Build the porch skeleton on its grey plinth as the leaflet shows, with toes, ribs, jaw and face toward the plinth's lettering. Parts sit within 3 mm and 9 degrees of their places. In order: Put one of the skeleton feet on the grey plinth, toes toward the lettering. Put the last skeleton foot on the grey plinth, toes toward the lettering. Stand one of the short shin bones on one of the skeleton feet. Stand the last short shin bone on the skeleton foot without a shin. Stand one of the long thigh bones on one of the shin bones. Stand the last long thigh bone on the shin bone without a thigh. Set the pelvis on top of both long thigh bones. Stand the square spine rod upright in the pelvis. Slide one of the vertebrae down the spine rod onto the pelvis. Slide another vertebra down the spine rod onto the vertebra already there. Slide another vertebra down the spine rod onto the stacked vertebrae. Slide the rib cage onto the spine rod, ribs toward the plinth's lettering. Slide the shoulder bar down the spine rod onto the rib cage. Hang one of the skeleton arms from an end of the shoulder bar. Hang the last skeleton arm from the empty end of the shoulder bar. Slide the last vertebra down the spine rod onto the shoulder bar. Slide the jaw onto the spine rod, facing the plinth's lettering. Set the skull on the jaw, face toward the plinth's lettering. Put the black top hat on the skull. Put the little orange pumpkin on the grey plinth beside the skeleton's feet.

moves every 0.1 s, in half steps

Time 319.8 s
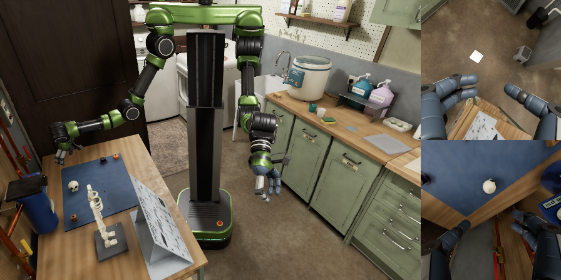C534 R307706507466594503490499400071t500456644i512543645m488543646e394648540 L547639377528585455445476420040t500529629i512472631m488472630e545631496

hold
hold
hold
R502498502 L502500502
R502506502e496506496 L502508502e500506496
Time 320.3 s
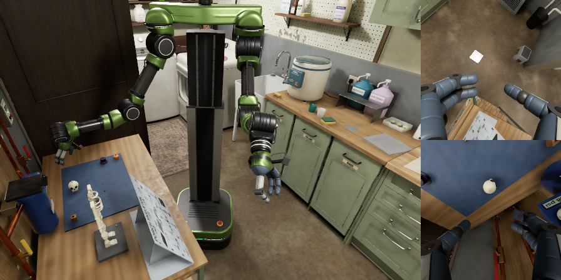C534 R307706507466594503490499400071t500456644i512543645m488543646e394648540 L547639377528585455445476420040t500529629i512472631m488472630e545631496

R502520502e496520496 L504522502e500520496
R502536502e498536496 L504538504e500536498
R502552502e498544496 L504552504e500548500
R502562502e496548496 L502562502e500552500
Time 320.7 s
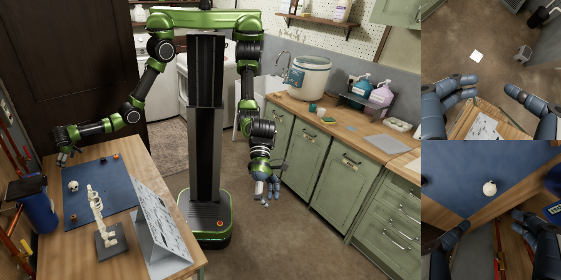C534 R307712507466594503490499400071t500456644i512543645m488543646e394653540 L548646378528585455445476420040t500529629i512472631m488472630e545636496

R502560502e498550496 L502560502e500552500
R502554502e498550496 L502556502e500552498
R502550502e498550496 L502552504e500550498
R502548502e498550496 L502548504e500550498
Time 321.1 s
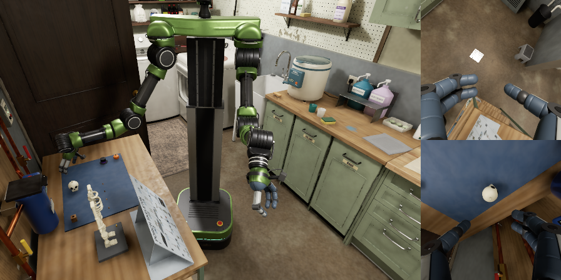C534 R307722507466594503490499400071t500456644i512543645m488543646e393662540 L548656377528585455445476420040t500529629i512472631m488472630e545646496

R502548502e498550496 L502548504e500550496
R502548502e498552496 L502550502e500550496
R502552502e498552496 L502552502e500552496
R502552502e498552496 L502554502e500552498
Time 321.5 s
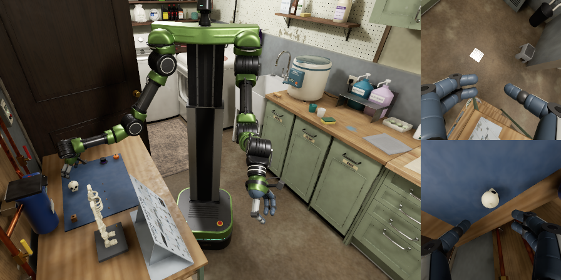C534 R307731507466594503490499400071t500456644i512543645m488543646e393671540 L548665377528585455445476420040t500529629i512472631m488472630e545654496

R502552502e498552498 L502552502e500552498
R502550502e498552498 L502552504e500552498
R502548502e498552498 L504550504e500550496
R502542502e498552498 L504542504e500548494
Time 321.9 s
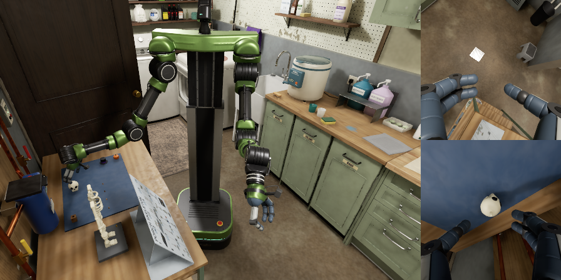C534 R307740507466594503490499400071t500456644i512543645m488543646e393680540 L548674378528585455445476420040t500529629i512472631m488472630e545664496

R502528502e498542498 L504530502e500536494
L502514502
hold
hold
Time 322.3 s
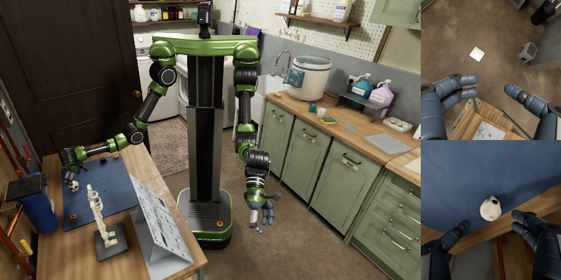C534 R307742507466594503490499400071t500456644i512543645m488543646e394685540 L548676377528585455445476420040t500529629i512472631m488472630e545668496

hold
R504494504500492500500
R506488508500484500500
R508480512500468500500
R511478516500454500500
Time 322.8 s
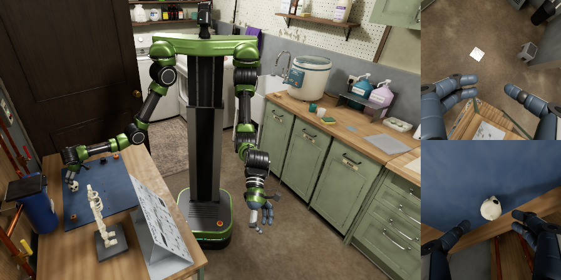C534 R307741508466594500498499400071t500456644i512543645m488543646e396687542 L548676377528585455445476420040t500529629i512472631m488472630e545668496

R505486516500448500500
R501500514502450500500
R496512508502464500500
R496516504500478502500
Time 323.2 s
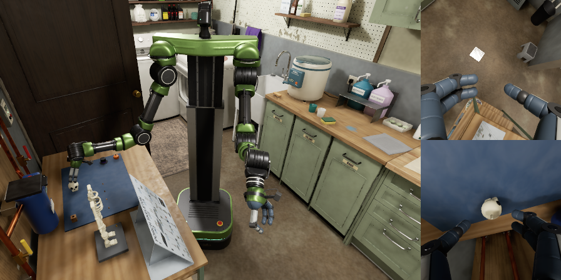C534 R308740510468594491526500403071t500456644i512543645m488543646e401692547 L548676378528585455445476420040t500529629i512472631m488472630e545668496

R496512502
hold
hold
R502498502500500500500
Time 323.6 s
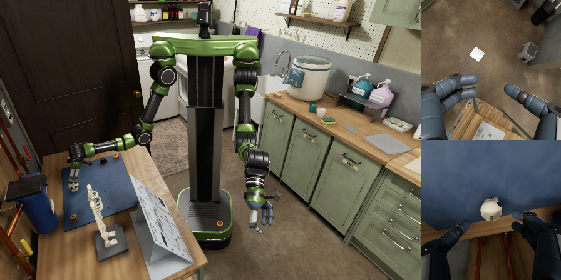C534 R307742510467594490530500405071t500456644i512543645m488543646e402692548 L548676377528585455445476420040t500529629i512472631m488472630e545668496

R502498502
hold
R500502502
R500506500
R496514500
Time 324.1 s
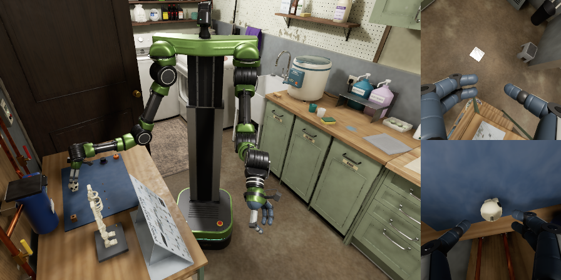C534 R307743510468594490530500405071t500456644i512543645m488543646e401692548 L548676377528585455445476420040t500529629i512472631m488472630e545668496

R492524498
R488532496
R486538497
R486540497
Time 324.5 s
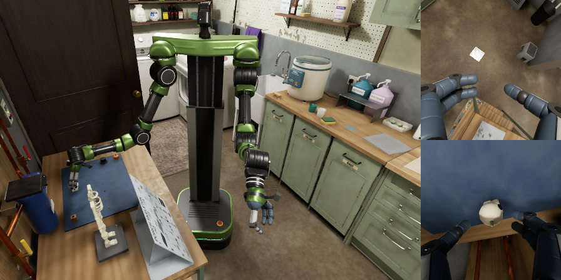C534 R305748509468594490530500405071t500456644i512543645m488543646e399691547 L548676378528585455445476420040t500529629i512472631m488472630e545668496

R486542497
R488542496
R486540497
R490536498t500508490i500491489m500491489
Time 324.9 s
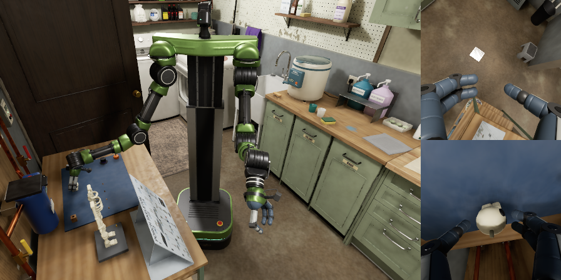C534 R302755508468594490530500405071t500456644i512543645m488543646e396689545 L548676377528585455445476420040t500529629i512472631m488472630e545668496

R492526500t500512485i500488485m500488485
R496516500t500512486i500489486m500489486
Rt500505496i500500499m500500499
Rt500503502i500499503m500500503
